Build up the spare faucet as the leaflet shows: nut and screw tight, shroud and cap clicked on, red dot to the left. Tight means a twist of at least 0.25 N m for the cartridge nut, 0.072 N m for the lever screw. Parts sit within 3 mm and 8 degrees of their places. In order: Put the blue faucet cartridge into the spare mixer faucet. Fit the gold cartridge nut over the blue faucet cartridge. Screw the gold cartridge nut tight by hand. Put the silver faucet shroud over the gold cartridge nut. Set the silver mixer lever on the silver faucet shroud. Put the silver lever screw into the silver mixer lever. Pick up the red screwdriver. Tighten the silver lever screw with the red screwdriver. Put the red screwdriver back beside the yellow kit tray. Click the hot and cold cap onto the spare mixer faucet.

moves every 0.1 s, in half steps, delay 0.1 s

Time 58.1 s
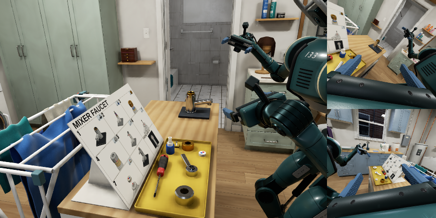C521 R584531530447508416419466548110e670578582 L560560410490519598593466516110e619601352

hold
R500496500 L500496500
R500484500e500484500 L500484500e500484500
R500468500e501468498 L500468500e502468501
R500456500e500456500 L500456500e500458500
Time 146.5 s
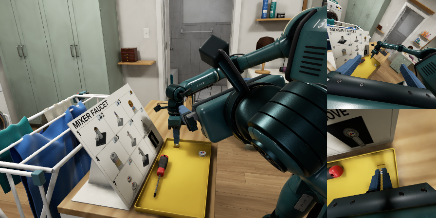C521 R512618465500600500523500597008e576548501 L524533346490519598592466517110e583574289

R516440568500536500500
R522440585498546499500
R525440593500548500500
R525442596501548498500e547464544
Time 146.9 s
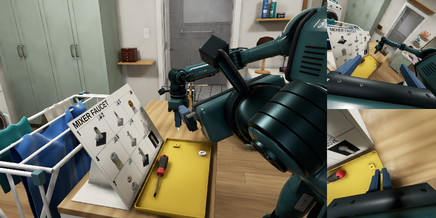C521 R516604481500600500550501587008e585541512 L524533346490519598592466517110e583574289

R525444596501548498500e545462538
R524446597500548500500
R525450600500546500500
R526454603501546498500
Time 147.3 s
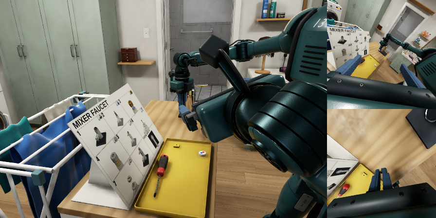C521 R523590505499600500581501559008e596533519 L524533346490519598592466517110e584574289

R526458603501546498500
R526460603500550500500
R528462604500556500500
R527464606501556498500
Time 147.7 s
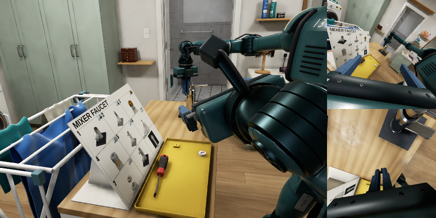C521 R528582525500600499596500529008e603529523 L524533346490519598592466517110e584574289

R526468603501554498500
R524472595500548500500
R523478583501540498500
R515482560503528499500
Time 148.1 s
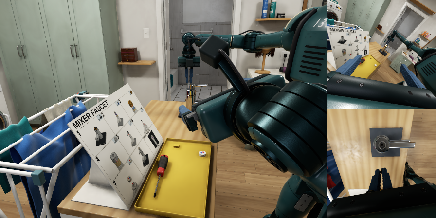C521 R534575547500600499599500489008e604526524 L524533346490519598592466517110e584574289

R508490536502516501500
R504494518502508501500
R502498508500504500500
hold
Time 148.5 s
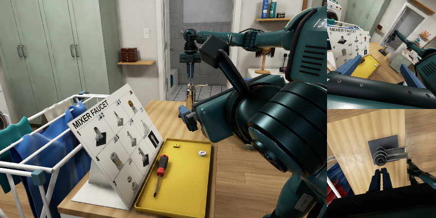C521 R536573555500600500597500477008e603525524 L524533346490519598592466517110e584574289

hold
R498500499
hold
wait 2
R504504514
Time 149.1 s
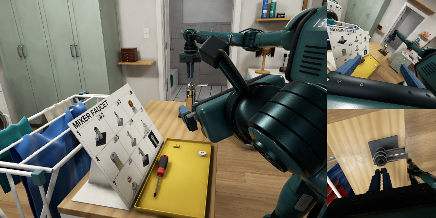C521 R536573555500600499597500477008e603525524 L524533346490519598592466517110e584574289

R507510524
R506516519
R503520511
R502512505
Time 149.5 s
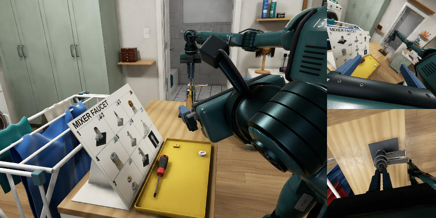C521 R537575559500600499597500477008e602526523 L524533346490519598592466517110e584574289

hold
R500500500
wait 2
R500504500
R500508500
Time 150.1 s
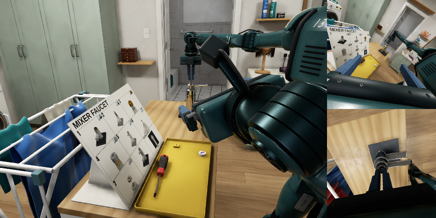C521 R537577559500600500597500477008e602526523 L524533346490519598592466517110e584574289

R500512500
R500512500
R500510500
R500510500
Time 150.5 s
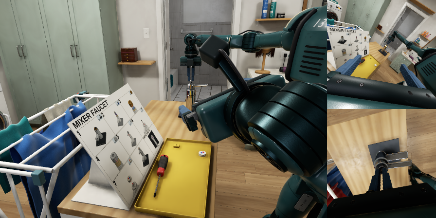C521 R537579559500600500597500477008e602527523 L524533346490519598592466517110e584574289

R500512500
R500512500
R500510500
R500512500
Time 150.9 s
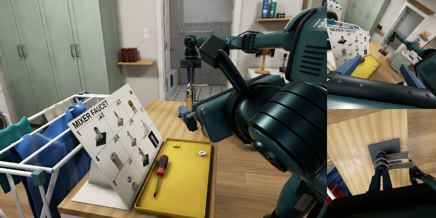C521 R537581559500600500597500477008e602527523 L524533346490519598592466517110e584574289

R500500500
hold
hold
hold
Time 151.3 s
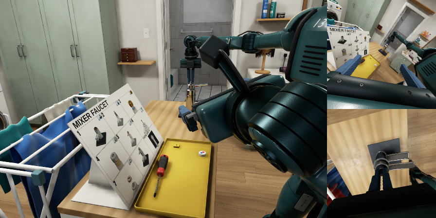C521 R537581559500600500597500477008e602527523 L524533346490519598592466517110e584574289

hold
hold
R500500500500500500514
R500500500500500500512
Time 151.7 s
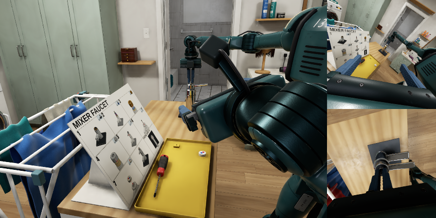C521 R537581559500600500597500477008e602527523 L524533346490519598592466517110e584574289

hold
hold
hold
hold
